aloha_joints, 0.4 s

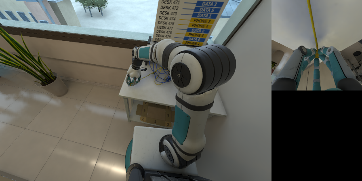R joints -25 18 103 15 63 -143, 490 271 53, -14 19 -97, -93 31 19, 16, tips 0 -14 145, 15 -3 145, 8 10 146, -13 17 145, -11 -4 146. Torso joints 479. Base. Camera 15 195 616, 58 5 -81, 9 -100 0
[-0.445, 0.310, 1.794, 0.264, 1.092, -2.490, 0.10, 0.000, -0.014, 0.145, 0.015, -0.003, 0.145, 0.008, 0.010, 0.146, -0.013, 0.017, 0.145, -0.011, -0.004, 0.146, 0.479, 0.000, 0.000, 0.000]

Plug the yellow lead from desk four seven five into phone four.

[-0.482, 0.086, 1.969, 0.057, 1.118, -2.540, 0.01, 0.000, -0.003, 0.140, -0.001, 0.001, 0.136, -0.003, -0.004, 0.135, -0.003, 0.004, 0.137, 0.006, 0.002, 0.135, 0.479, 0.000, 0.000, 0.000]
